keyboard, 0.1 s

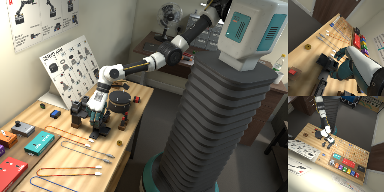R -99 684 780, 0 100 0, -27 0 -96, 48, tips 15 15 124, 23 79 125, 6 78 125, -10 40 66, -21 39 59. Base. Camera 758, 10 55 83, 99 -17 0

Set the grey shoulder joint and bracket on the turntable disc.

> x4 index 0 -2 0 middle 0 -3 0
